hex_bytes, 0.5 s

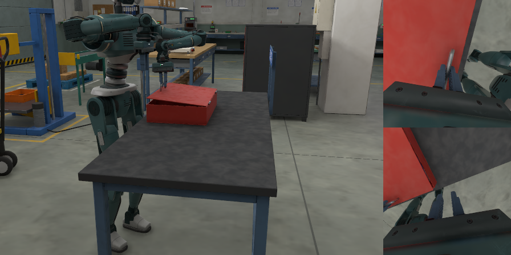R -214 217 1710, -1 100 0, -33 -1 -94, 20. L -151 348 2013, 3 95 -30, -98 9 17, 10. Base. Camera 503, 0 28 96, 100 -1 0

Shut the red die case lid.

800800800800800800D147A68689408137FE805F00800800800
